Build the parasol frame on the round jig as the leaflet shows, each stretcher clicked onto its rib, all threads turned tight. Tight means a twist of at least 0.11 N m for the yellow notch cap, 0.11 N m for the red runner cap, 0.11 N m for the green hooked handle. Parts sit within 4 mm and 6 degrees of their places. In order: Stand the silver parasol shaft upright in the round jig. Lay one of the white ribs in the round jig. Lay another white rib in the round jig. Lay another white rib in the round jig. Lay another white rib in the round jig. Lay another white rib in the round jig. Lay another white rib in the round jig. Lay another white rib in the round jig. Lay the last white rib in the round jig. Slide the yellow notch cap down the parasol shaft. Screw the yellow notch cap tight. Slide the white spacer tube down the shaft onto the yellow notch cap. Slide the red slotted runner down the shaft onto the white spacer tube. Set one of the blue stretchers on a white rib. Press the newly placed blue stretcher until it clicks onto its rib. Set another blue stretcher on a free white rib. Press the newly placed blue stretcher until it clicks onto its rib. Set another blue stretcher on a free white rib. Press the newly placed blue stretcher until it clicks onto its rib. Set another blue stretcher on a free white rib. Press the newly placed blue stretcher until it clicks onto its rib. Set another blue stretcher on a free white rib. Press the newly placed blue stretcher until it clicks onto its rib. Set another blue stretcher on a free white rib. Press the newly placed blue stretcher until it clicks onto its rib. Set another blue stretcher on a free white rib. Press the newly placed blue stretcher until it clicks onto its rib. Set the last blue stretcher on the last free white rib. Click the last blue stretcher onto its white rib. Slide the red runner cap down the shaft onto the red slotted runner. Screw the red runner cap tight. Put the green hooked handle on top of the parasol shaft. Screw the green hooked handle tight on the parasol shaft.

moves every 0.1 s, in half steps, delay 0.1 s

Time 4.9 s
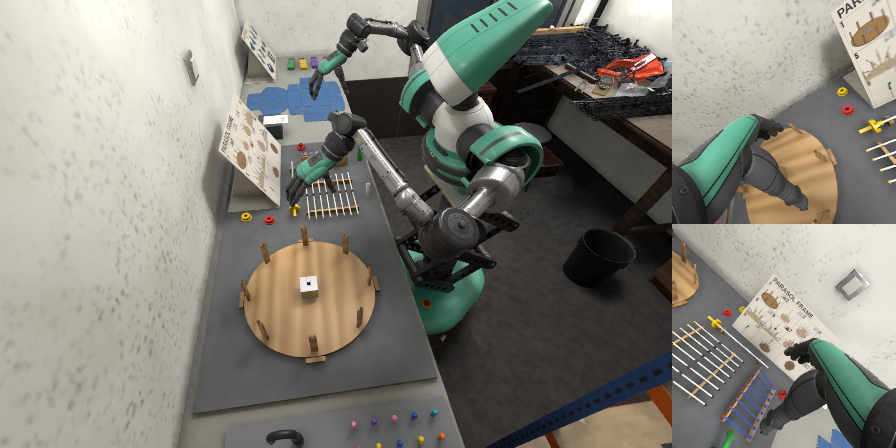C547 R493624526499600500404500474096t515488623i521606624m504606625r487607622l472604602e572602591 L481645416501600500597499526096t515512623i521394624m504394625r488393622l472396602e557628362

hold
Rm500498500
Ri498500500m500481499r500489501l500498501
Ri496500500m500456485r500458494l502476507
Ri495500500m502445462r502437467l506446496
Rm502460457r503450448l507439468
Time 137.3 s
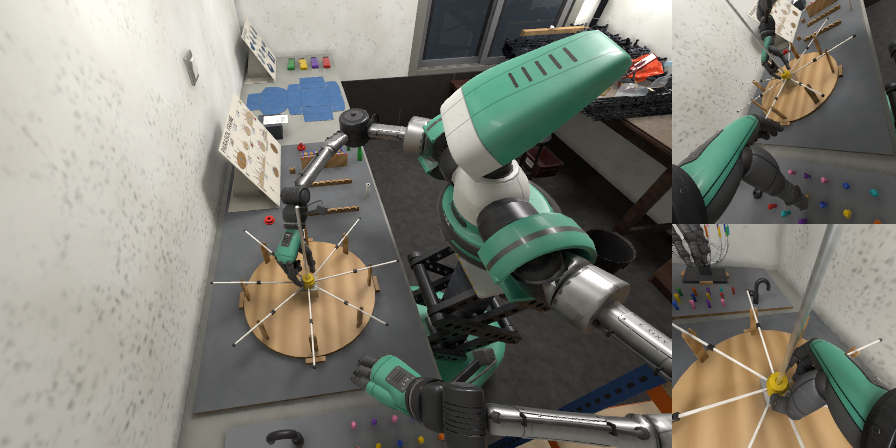C547 R476683374537591481452501412023t515520624i515573625m507543574r490540566l479539560e512635477 L523664297500600500568500427096t515512623i521394624m504394625r488393622l472396602e620610273

R500502489498394501500
R503502490500406500500t501501500i500499500
R502500495500428500500t501506499i501494499m500500499r500500499l500500499
R500500500501458502500t500502500i500498500m500500501r500500501l501500500
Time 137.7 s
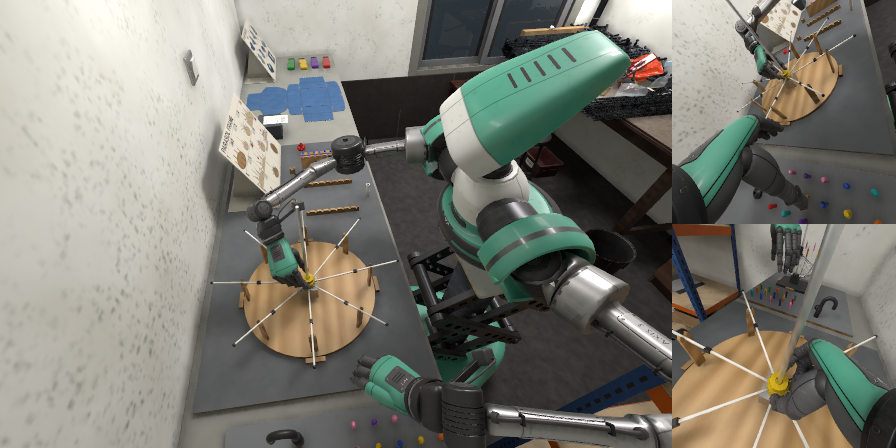C547 R476683373541591509523499403023t515520624i515573625m507543574r490540566l479539560e506640450 L523664297500600500568500427096t515512623i521394624m504394625r488393622l472396602e620610273

R499500503501482502500t500507500i500497500
Rt500502501i499498501r500500501
Rt500503500i500497500
Rt500503500i500501500
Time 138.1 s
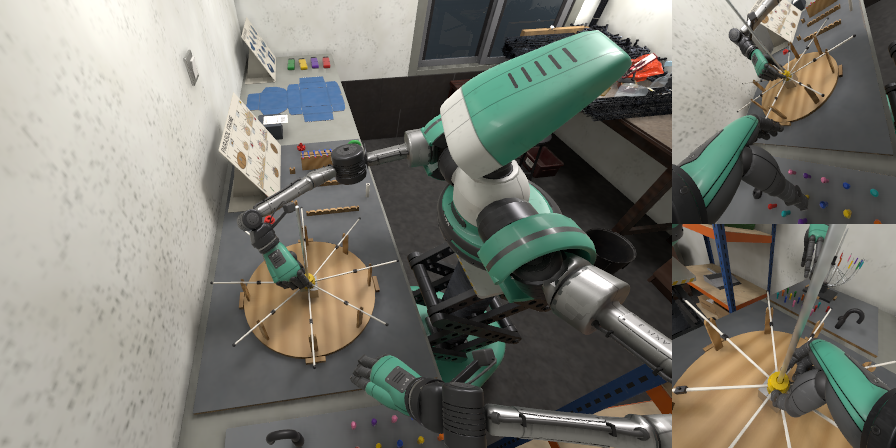C547 R476683373538591516541499409016t515526624i515570625m507543575r490540567l479539560e507638440 L523664297500600500568500427096t515512623i521394624m504394625r488393622l472396602e620610273

Rt500504500i500501500
Rt500502500i500496500m500500499r500500499
Rt501507498i501490498m500500497r500500498l500500498
Rt501512496i502485496r500500497
Rt501513496i502485496m500500497r500500497l500500497
R499500503500516500500t501513496m500500497r500500497e497496531
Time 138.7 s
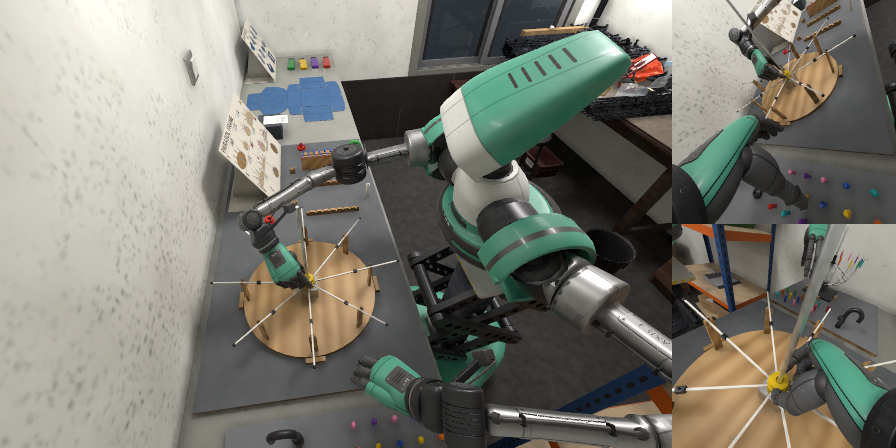C547 R476683373538591516541499409013t515528624i516568625m507543572r490540564l479539558e507638440 L523664297500600500568500427096t515512623i521394624m504394625r488393622l472396602e620610273

R500500504500540500500t501512497i501487497m500500497r500500497l501500498
R498500507500566500500t501513497i501488497m500500497r500500497l501501498
R499500509500588500500t501514497i501487497m500500497r500500497l500500498
R500502511500600500500m500500497r500500497l500500498e523494639
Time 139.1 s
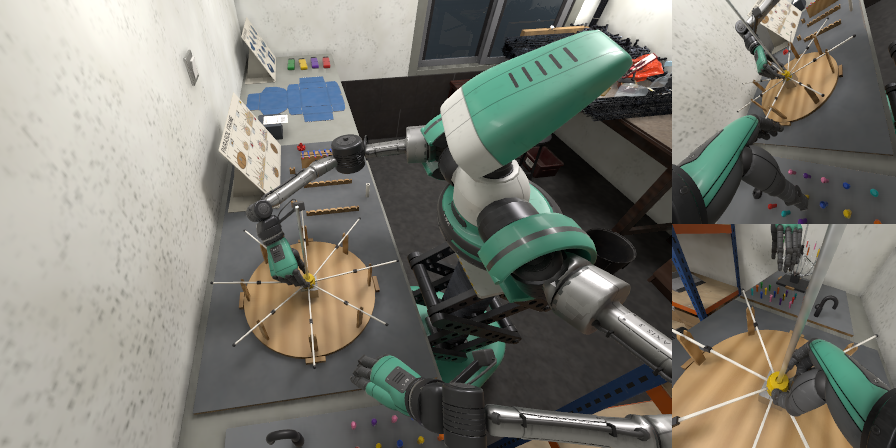C547 R476683374541591503508500400013t515528624i516567625m507544568r491540561l479540555e507639454 L523664297500600500568500427096t515512623i521394624m504394625r488393622l472396602e620610273

R502502510500600500500m500500497l500500498
R504502509500594500500m500500497r500501498l500501498
R505502507500582500500
R506502504500572500500
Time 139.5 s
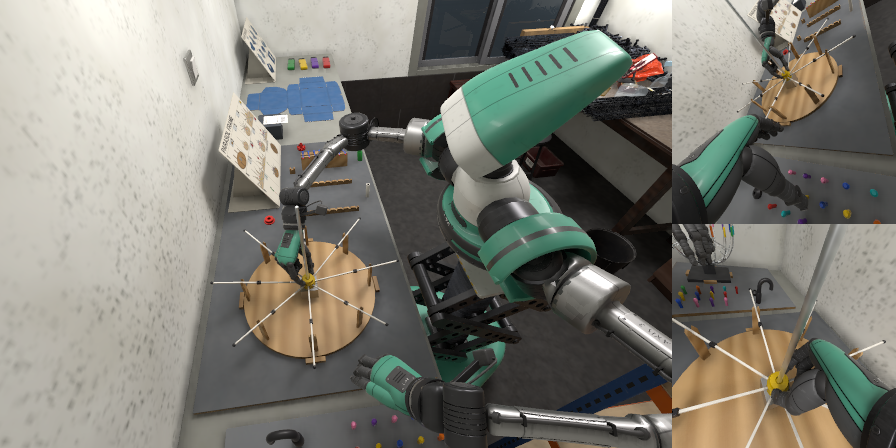C547 R476683374534591476441500419013t515528624i515567625m507544564r491540558l479540552e512635479 L523664297500600500568500427096t515512623i521394624m504394625r488393622l472396602e620610273

R506502504500568500500t502514496m500501499r499501499l500501499
R508502503500570500500
R507502502500572500500
R506504500500578500500i502486496r500501499
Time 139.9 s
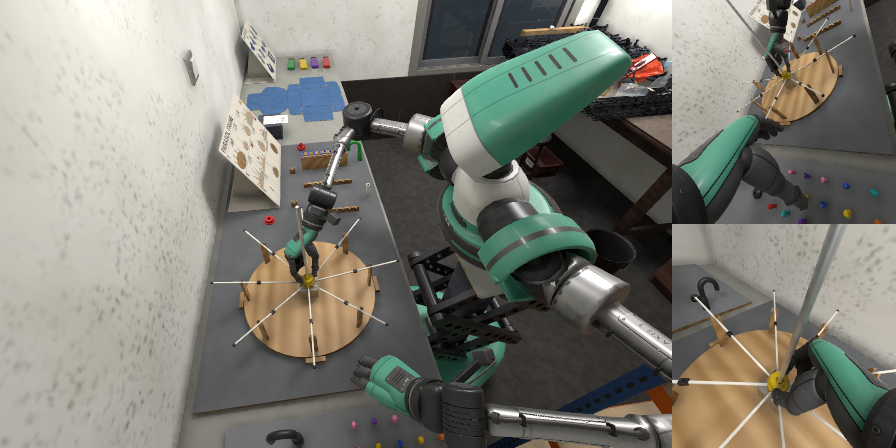C547 R477683375517591462409499458013t515528624i515567626m507544563r490541557l478541551e515630485 L523664297500600500568500427096t515512623i521394624m504394625r488393622l472396602e620610273

R508502499501590497500
R507502497501604497500
R507502495500610500500e461518388
R506502493501606502500e467516375
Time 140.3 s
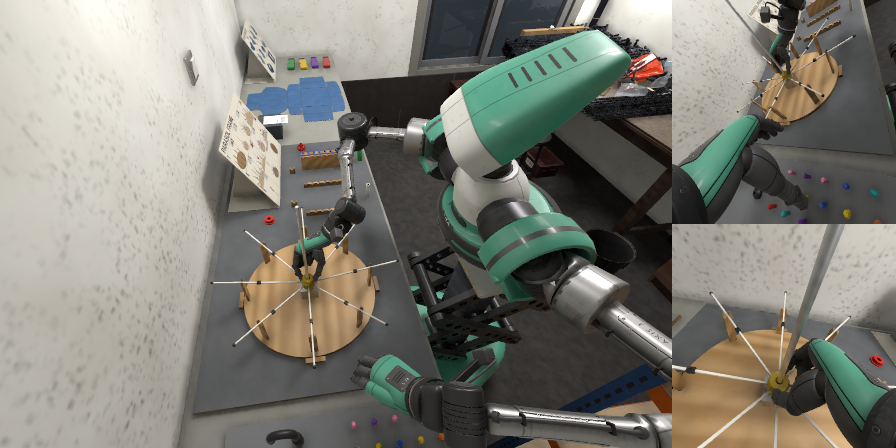C547 R477683375489590459403500525013t515528624i515567625m507545563r490542556l478541551e511634476 L523664297500600500568500427096t515512623i521394624m504394625r488393622l472396602e620610273

R506500493502586499500e481518389
R504500494502562499500t502510498i501491498r500501500e492518417
R501500497502534499500t501503500i500497500r500501500
Rt500499500i500501500r500499500
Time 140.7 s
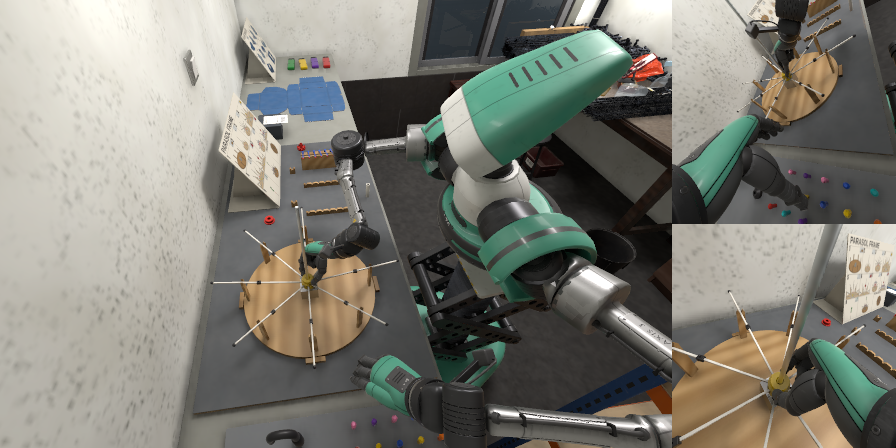C547 R477683374469590470430500572014t514527624i515567625m507545563r490542556l478541551e507637456 L523664297500600500568500427096t515512623i521394624m504394625r488393622l472396602e620610273

Rt501499500r500499500
R500502500t501498500i501502500
Rt501498500i500502500
Ri500502500
hold
